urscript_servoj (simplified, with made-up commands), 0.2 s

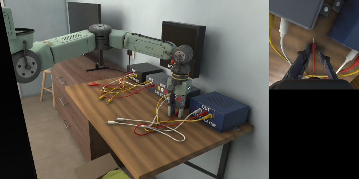R joints -21 99 98 85 -100 -83 -83, 763 -210 21, 0 0 -100, 34 -94 0, 28. Torso joints 617. Base. Camera 148 -783 458, 53 76 -38, 83 -56 2
servoj([-0.3622, 1.7228, 1.7086, 1.4867, -1.7372, -1.4521, -1.4480])
rq_move(196)
set_torso([0.617])
set_base([0.000, 0.000, 0.0000])

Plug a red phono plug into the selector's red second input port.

servoj([-0.3627, 1.7209, 1.7090, 1.4868, -1.7354, -1.4504, -1.4473])
set_base([0.000, 0.000, 0.0001])
